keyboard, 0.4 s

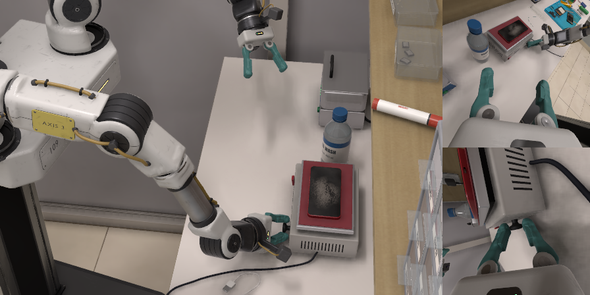R 113 1166 1045, 66 47 58, -8 82 -57, 21. L 87 972 1345, 26 60 -75, -91 -11 -41, 72. Camera 1198, -1 67 74, 100 1 0

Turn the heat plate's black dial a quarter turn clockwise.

R> f1 z15
